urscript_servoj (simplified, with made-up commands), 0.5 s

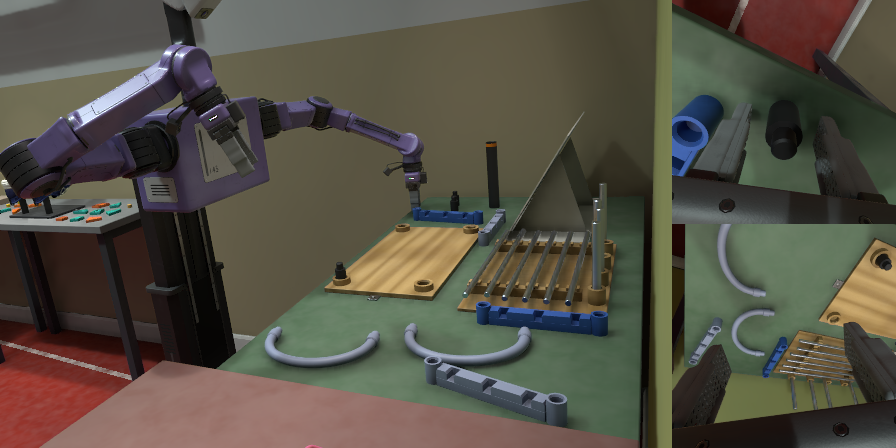R joints 107 82 104 125 -39 -110 48, 426 -277 369, 32 22 -92, -56 83 1, 94. L joints 96 94 55 75 -62 -74 18, 346 671 19, 0 0 -100, -32 95 0, 53. Torso joints 829. Base. Camera 1162 -1149 543, -52 81 -27, 86 50 -12
right: servoj([1.8615, 1.4335, 1.8125, 2.1822, -0.6722, -1.9249, 0.8349])
right: rq_move(0)
left: servoj([1.6797, 1.6362, 0.9676, 1.3030, -1.0793, -1.2878, 0.3187])
left: rq_move(112)
set_torso([0.829])
set_base([0.000, 0.000, 0.0000])

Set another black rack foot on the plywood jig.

left: servoj([1.6783, 1.6316, 0.9647, 1.2974, -1.0748, -1.2864, 0.3145])
left: rq_move(254)
